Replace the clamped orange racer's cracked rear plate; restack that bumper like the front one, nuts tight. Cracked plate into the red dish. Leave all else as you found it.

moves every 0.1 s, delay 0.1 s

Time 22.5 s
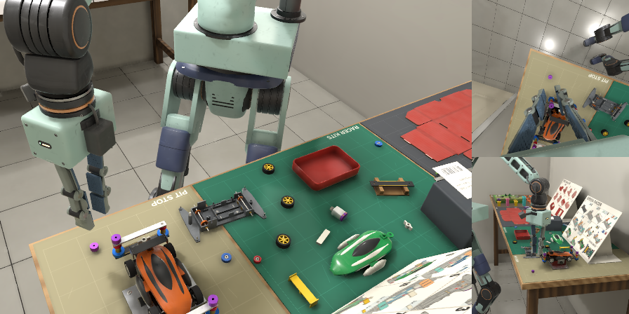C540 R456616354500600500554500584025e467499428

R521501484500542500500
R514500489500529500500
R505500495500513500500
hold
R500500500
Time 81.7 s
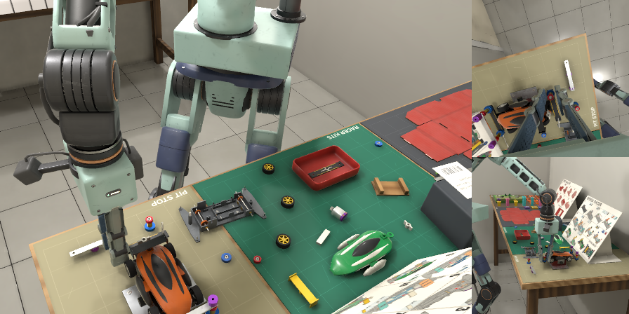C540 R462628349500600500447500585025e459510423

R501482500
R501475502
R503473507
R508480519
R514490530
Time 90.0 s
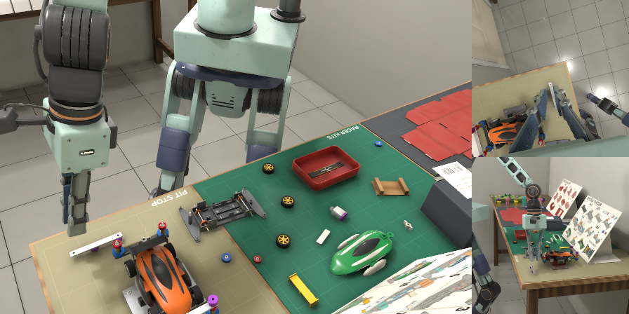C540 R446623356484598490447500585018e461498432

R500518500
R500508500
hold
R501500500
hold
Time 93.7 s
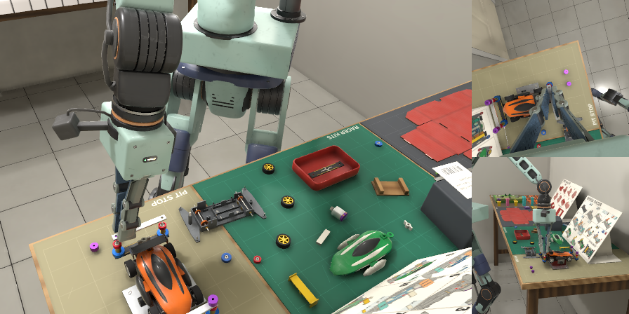C540 R467620352483598490447500585009e471497428

R499507499
R499505500
R500503500
hold
hold
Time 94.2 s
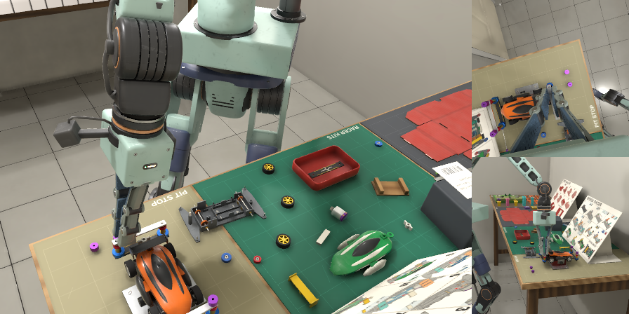C540 R466622351483598490447500585009e471498427

hold
R500501500
R500502500
hold
hold
R500501500500500500510
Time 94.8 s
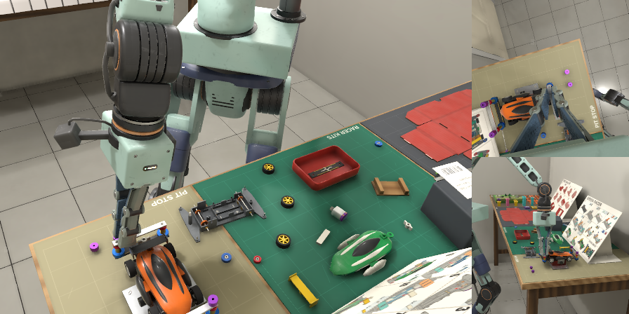C540 R466622351483598490447500585009e470498427

R500501500500500500509
hold
hold
R500498501
R498490501
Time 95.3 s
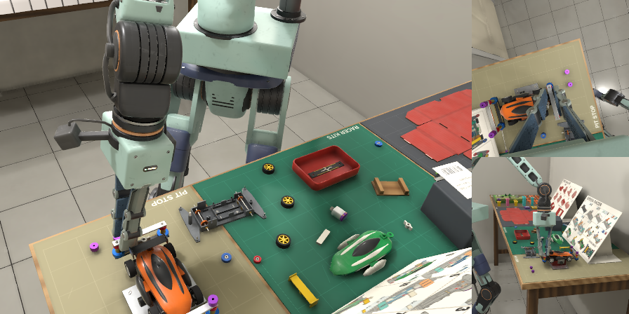C540 R466622352483598490447500585018e471498427

R494482503500500499500
R481483509503500495500
R468490516506501490505
R465503517507501488500
R470514514505500489500
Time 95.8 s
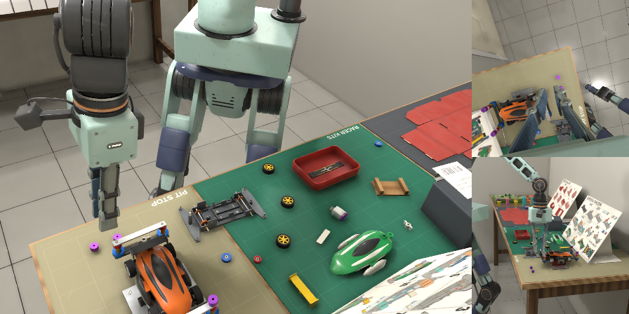C540 R455617357495600497447500585023e460499433

R484527508503500494500
R494534503
R500530500
R500520500
R500510501500500500500
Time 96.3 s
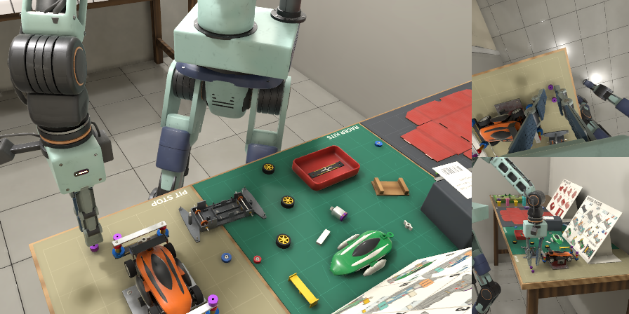C540 R450631358500600500447500585023e453508429

hold
hold
hold
R500508499
R500516499
R501517500
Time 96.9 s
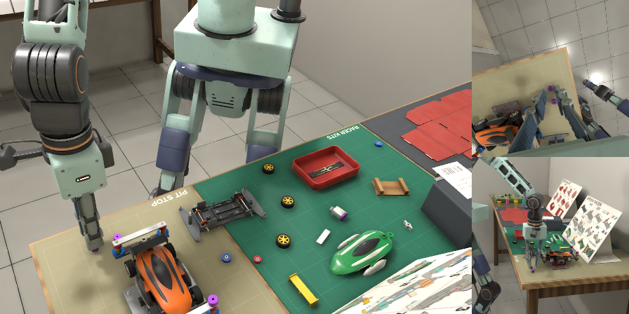C540 R450634359500600500447500585023e452510427

R500512501
R500507501
hold
hold
R500500500500500500477
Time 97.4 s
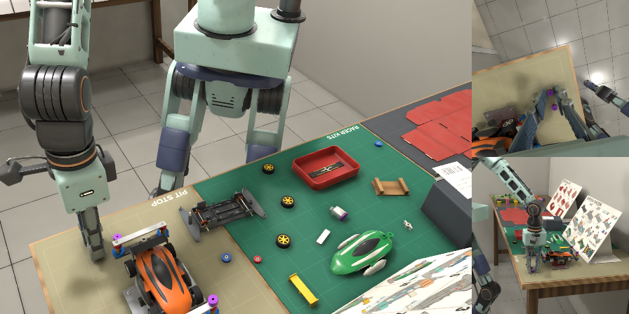C540 R450639359500600500447500585023e452512426

hold
hold
hold
hold
hold
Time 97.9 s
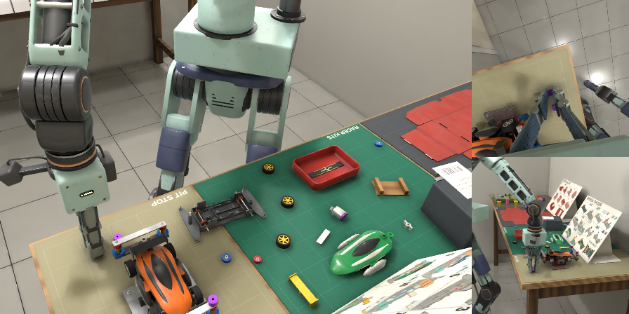C540 R450639359500600500447500585013e452512426

hold
hold
R500489500
R500477500
R500464500
R500456500
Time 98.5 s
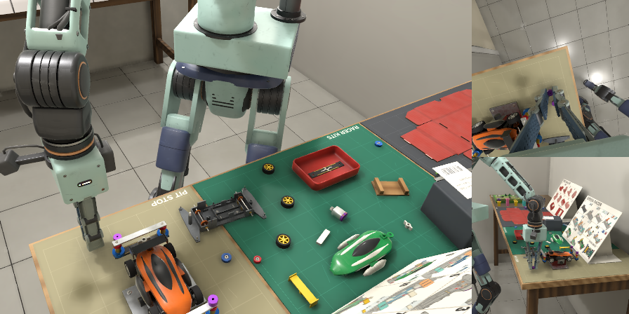C540 R450630359500600500447500585013e453507429

R504457500
R510466500
R523481499
R537492498
R547499499e516493495
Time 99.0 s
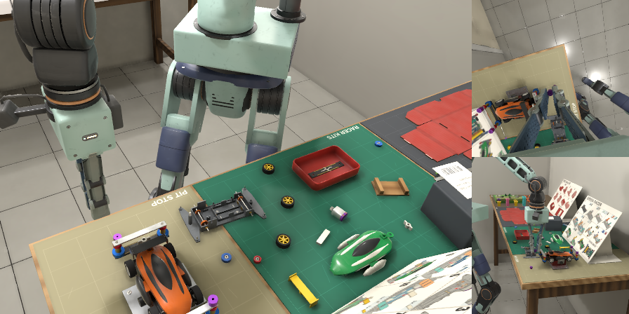C540 R460615359500600500447500585013e460498434

R548501499
R539506499
R530510499
R516509500
R505507500
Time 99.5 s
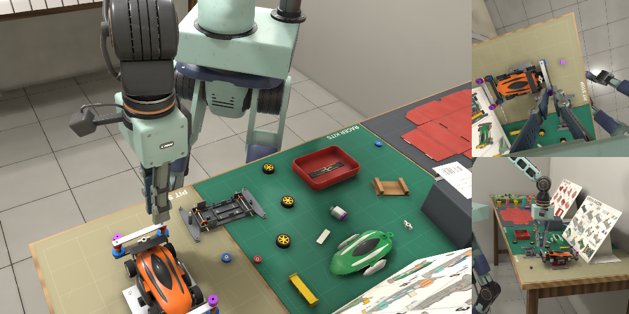C540 R479618359500600500447500585013e466497430

R500504500
R499503500
hold
hold
hold
R500502500
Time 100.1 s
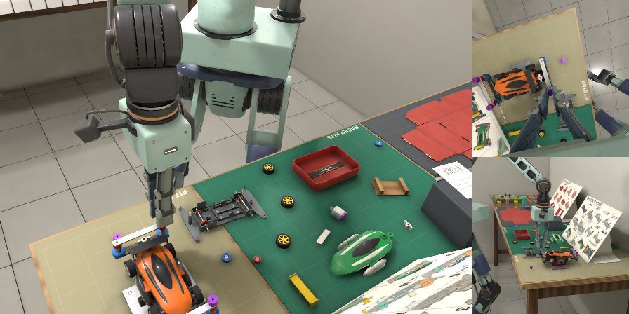C540 R479619359500600500447500585013e466498430

R501503500
R501504500
R500504500
R500503500
R500502500500504500500
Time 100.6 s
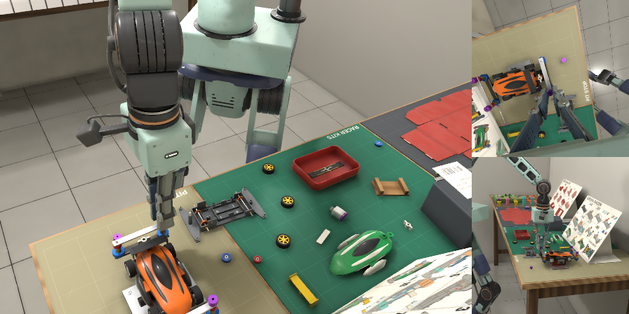C540 R479621359500600500447500585013e466499429

R500501500500523500500
R500501500500544500500
R500501500500553500500
R500501500500554500500
R500501500500555500500
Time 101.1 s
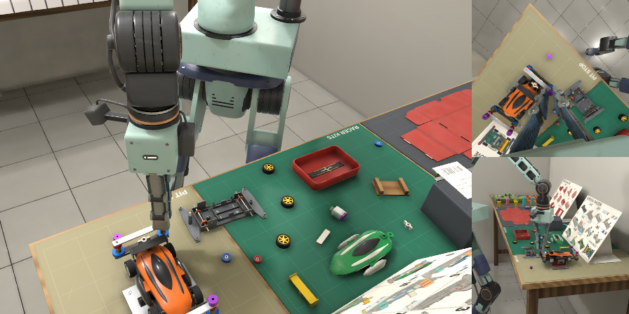C540 R479621359500600500510500599013e471497428

R500501500500554500500
R500501500500556500500
R500501500500556500500
R500499500500556500500
R500497500500551499500
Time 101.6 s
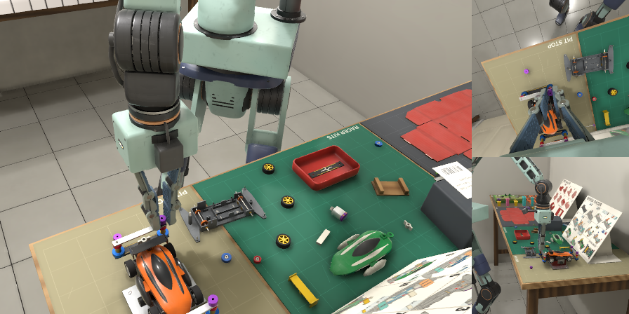C540 R479621359500600500595500532013e483494426

R500496500500532499500
hold
hold
R500496500500500500500
hold
hold
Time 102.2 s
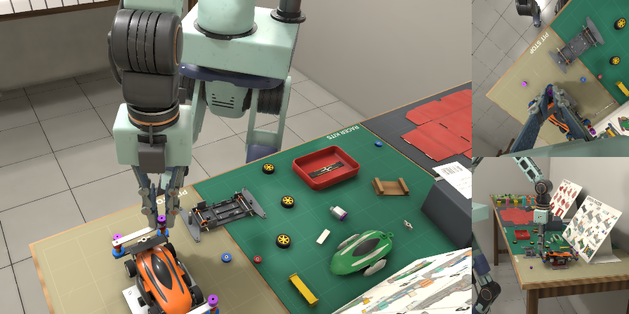C540 R479621359500600500600500504013e485494426

R500496500500498500510
R500496500500497500508
R500498500
R500503501500496500500
R500504501500477500500
R500502501500457501500
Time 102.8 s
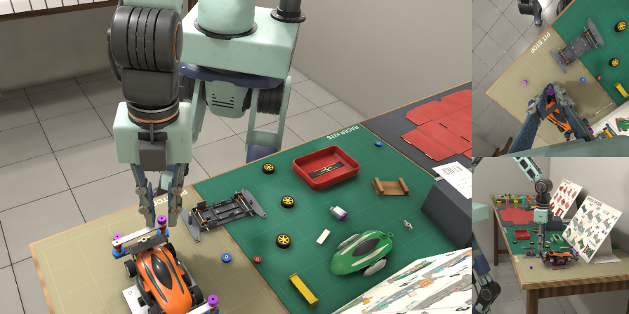C540 R479621359500600500599500513021e484494426

R500500500500448501500
R500500500501445500500
R500500500501445500500
R500501500500446500500
R500500500500445500500
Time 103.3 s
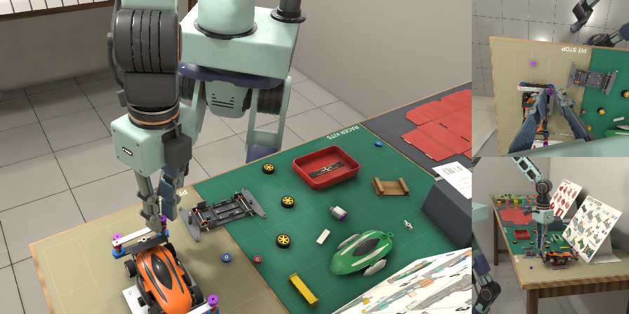C540 R479621359500600500553500585021e477495427

R500500501500446500496
R500500500500445500500
R500501501500449500500
R499500502500469500500
R497500503500489500500
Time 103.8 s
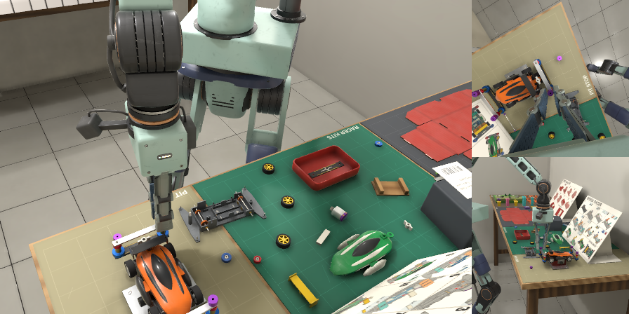C540 R479621359500600500451500587017e466498429

R492500499
R487500495
R490501493
R499501493
R509500498
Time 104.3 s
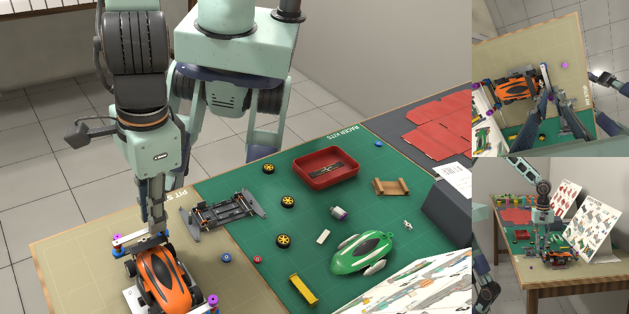C540 R475621357500600500447500585017e465500428

R515500505
R520500508
R518499508
R510499507
R501500506
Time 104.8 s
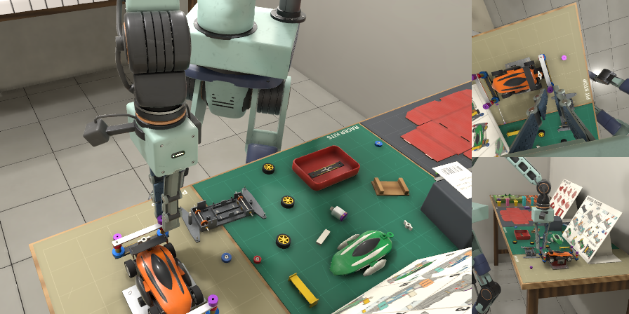C540 R481621360500600500447500585018e468498429

R491500502
R485500495
R481500492
R482500492
R490500493
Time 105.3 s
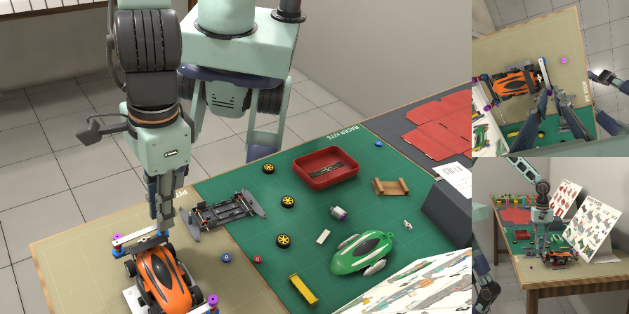C540 R477621359501600500447501585018e465499429

R500500493
R510500498
R514500506
R520500509
R518500508
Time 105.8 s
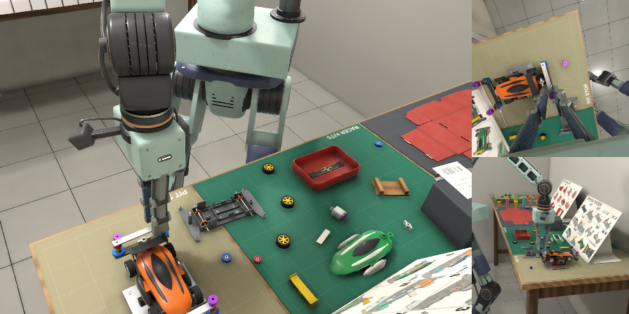C540 R479621359500600500447500585018e467498429

R510500507
R501500506
R491500502
R485500496
R481500492
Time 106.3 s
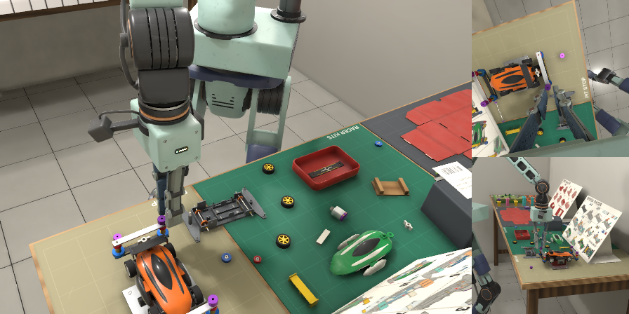C540 R481621361500600500447500585018e468497430

R482500492
R491500493
R499500493
R509500498
R514501506
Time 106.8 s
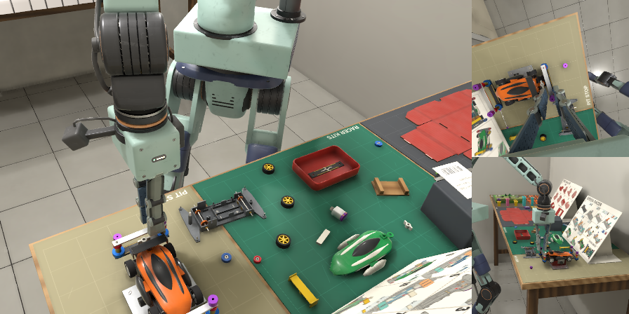C540 R476621357500600500447500585017e466500428

R520501508
R518500508
R510500508
R501500507
R491499501
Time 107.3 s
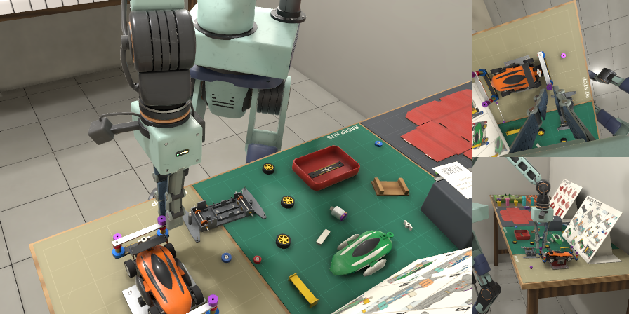C540 R482621362500600500447500585017e468497430

R486500495
R481500492
R482500492
R490500492
R499500493
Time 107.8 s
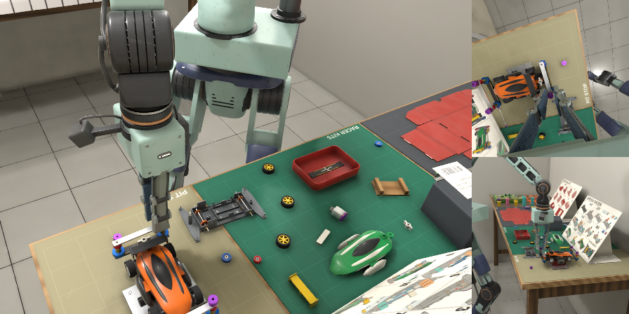C540 R476621358501600500447500585017e465499429

R509500499
R515501506
R520501508
R518500508
R510500508
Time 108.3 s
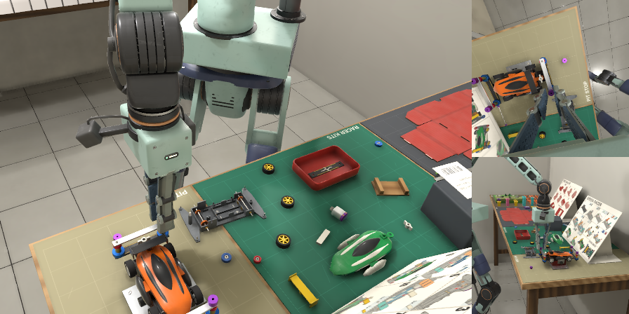C540 R480621360500600500447500585018e468497429

R501500507
R491500501
R486500495
R481500492
R482500492
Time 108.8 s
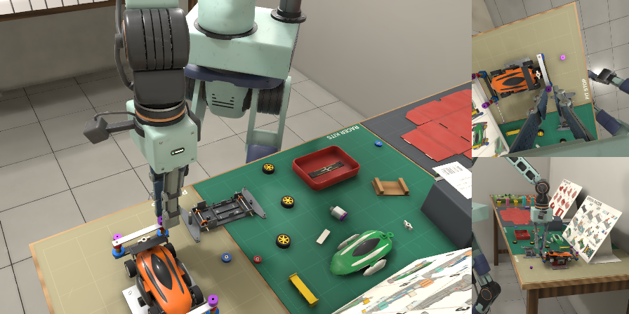C540 R480621360500600500447500585018e467497430

R490500492
R500500493
R509500499
R514500506
R520500508
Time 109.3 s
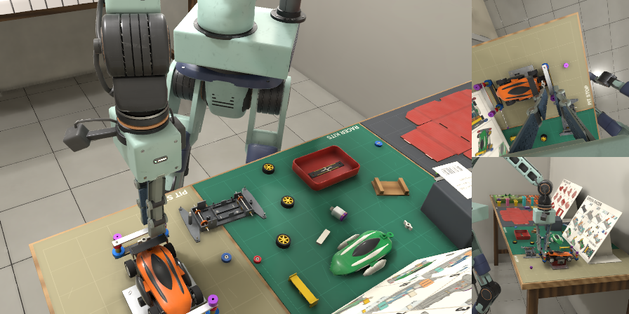C540 R476621357500600500448500585017e466500428

R519500508
R512500509
R502500507
R491500501
R485500495
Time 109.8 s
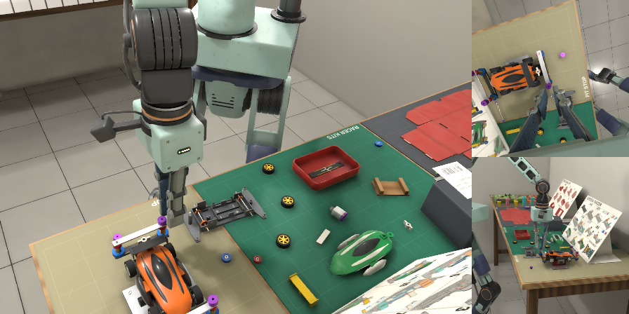C540 R482621362500600500447500585017e468497430

R480500492
R481500491
R489501492
R497501492
R502500494
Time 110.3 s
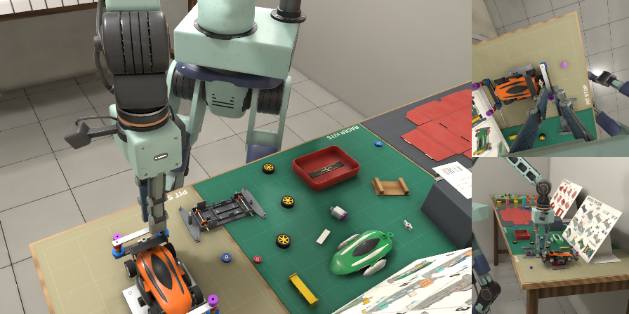C540 R475621357500600500447500585017e465500428

hold
hold
R508500504
R513500507e502496503
R513500508
